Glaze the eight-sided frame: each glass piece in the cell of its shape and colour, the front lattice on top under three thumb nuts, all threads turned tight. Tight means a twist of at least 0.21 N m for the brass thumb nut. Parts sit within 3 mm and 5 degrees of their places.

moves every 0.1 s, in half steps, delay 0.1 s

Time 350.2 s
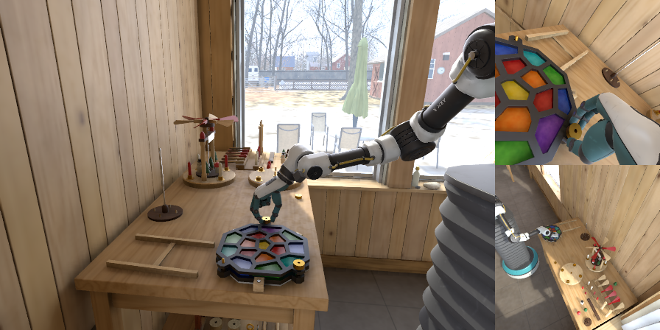C516 R514609470500600500400500508019t514529624i524563625m506563624r491540559l479540554e617546465

R498496498500602500500t504522492i498489496l500501498
R498496500502610500500t504521493m500492497r499501499
R498496500502612500500t505520493
R498496500502612498500t505520494i498490497r499501499
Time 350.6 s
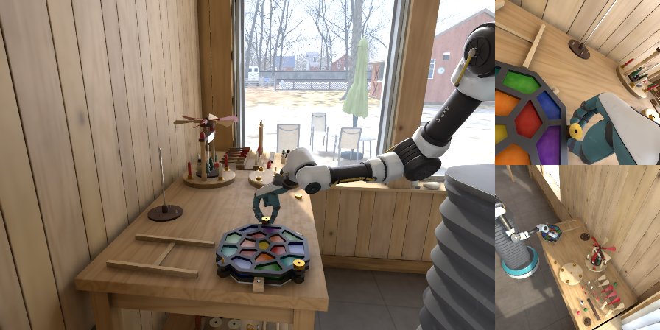C516 R514609470500600499424501564019t513529624i524563625m506564625r490541557l478542551e614557451

R500496500500612498500i498491497r500501499
R500496500500612498500t506521493
R500496498502612498500
R500496498502588498500
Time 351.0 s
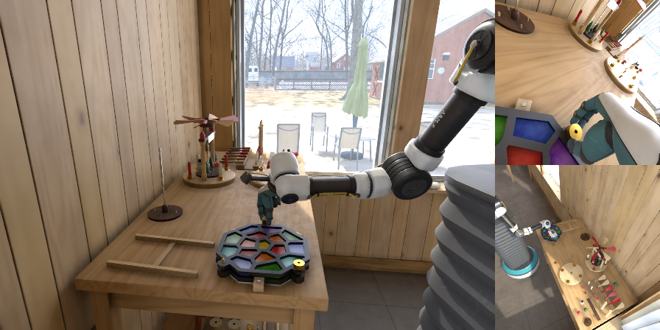C516 R514609470500600499494501600020t513529624i523563625m507564625r490542556l478542551e594561433

R500496498502550498500t507522492i499490496m499491496r500501500
hold
Rt510523492m499489495
Rt510524492i497489497
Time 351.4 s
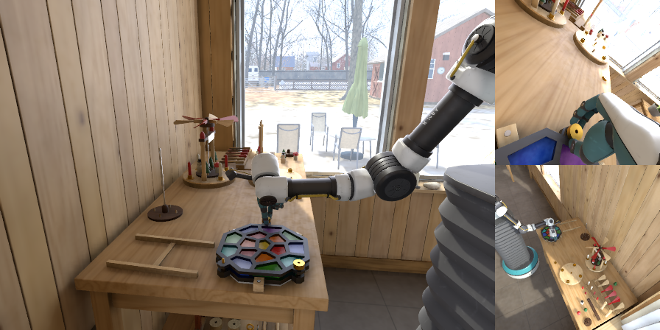C516 R514609470500600500524500597019t511529623i524563624m506565624r490543556l478542551e587560430

Rt511526491m499488495
Rt511526490i497488496
R502494498
Rt511525491
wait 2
R502494498500546500500t512524491i498489496m500489495
